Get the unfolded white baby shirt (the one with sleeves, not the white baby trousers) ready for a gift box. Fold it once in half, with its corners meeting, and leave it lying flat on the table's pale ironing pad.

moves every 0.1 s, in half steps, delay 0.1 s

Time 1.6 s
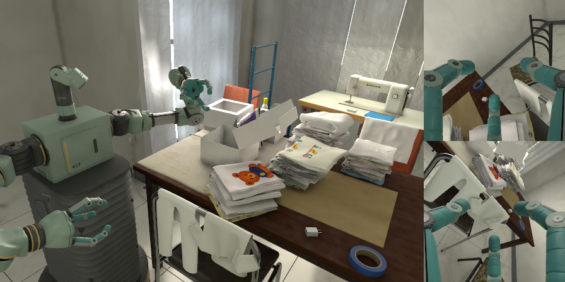C525 R427632409563522574576462447059t500459647i531518647m469518647e323630384 L493581513545516412411498454060t500542647i531482647m469482647e477629603

Rt500506498i489494496m511494496 Lt500495498i491505497m509505497
Rt500503499i497498499m503498499 Lt500495500i499500500m501500500
Rt500510498i492495498m508495498 Lt500492499i494503498m506503498
R497496501t500501501i505503502m495503502 L497496501t500488498i488507496m512507496
R497488501e504492500 L497488501t500500501i503498501m496498501e502494495
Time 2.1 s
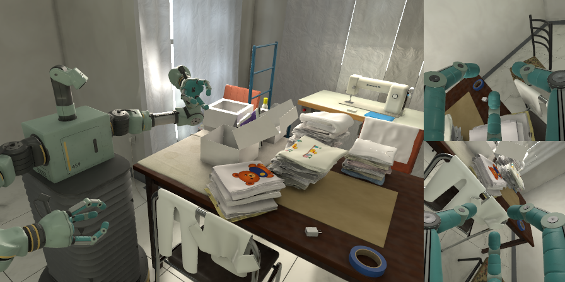C525 R427631409563522574576462447040t500468645i523513645m477513645e322630384 L493581513545516412411498454043t500533646i525486645m476486645e477629603

R497476501e504478500 L497476501e502480495
R499458502e504462500 L497458501e502464496
R499446502e504448500 L497446501t500502500i504498501m496498501e501450498
R499432502e504440500 L497432503e502438495
R497426501e507436499 L499426502e503434493
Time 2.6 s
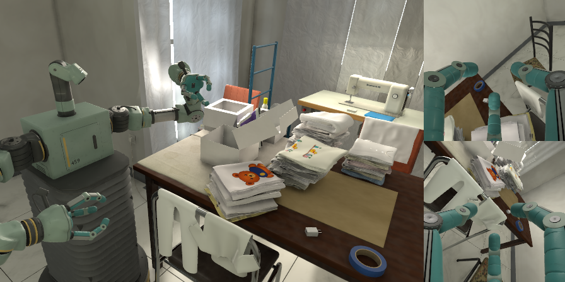C525 R427623409563522574576462447051t500466647i529517647m471517647e323621384 L493572513545516412411498454051t500534647i529483647m471483647e477620602

R497432501e504440500 L499432502e502438495
R497438501e504442500 L499438502e502442496
R499442502e504444500 L497442501e501446498
R499440502e504444500 L497440501e501444498
R498440504e504444500 L497440501e501444498
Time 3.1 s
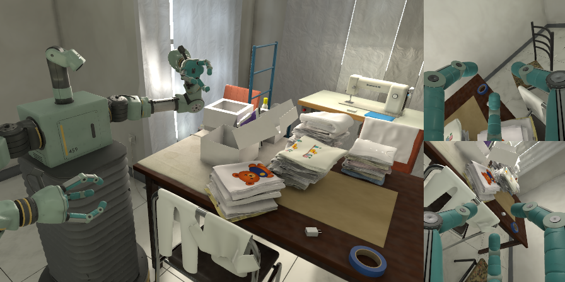C525 R427609409563522574576462447051t500466647i529517647m471517647e323609384 L493559513545516412411498454051t500534647i529483647m471483647e477607602

R497440503e504444500 L497440503e501446498
R497446501e504446500 L497448503e500450500
R497458501e504452500 L497458501e498460504
R497474501e504472500 L499474502
Re504488500
